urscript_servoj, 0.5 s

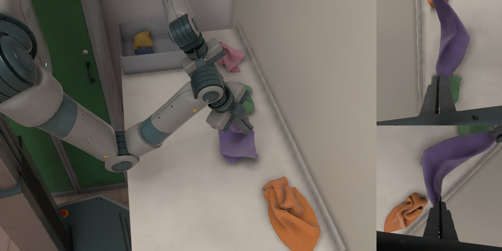R joints 21 -9 7 120 -4 -108 49, 631 -217 240, 53 7 -85, 71 51 49, 3. L joints 84 15 -106 107 50 -77 13, 629 -14 240, 48 -4 -88, -88 -4 -48, 4. Torso joints 937. Base. Camera 258 -855 1029, 20 65 -73, 95 -30 -1
servoj([0.3657, -0.1652, 0.1254, 2.0968, -0.0716, -1.8883, 0.8530]) # right
rq_move(250) # right
servoj([1.4732, 0.2628, -1.8488, 1.8598, 0.8707, -1.3362, 0.2279]) # left
rq_move(247) # left
set_torso([0.937])
set_base([0.000, 0.000, 0.0000])

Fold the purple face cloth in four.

servoj([0.3917, -0.1879, 0.1729, 2.2252, -0.0797, -1.9011, 1.0982]) # right
rq_move(255) # right
servoj([1.5497, 0.2693, -1.8662, 2.0071, 0.7464, -1.4426, 0.2959]) # left
rq_move(242) # left
set_base([0.000, 0.000, -0.0001])
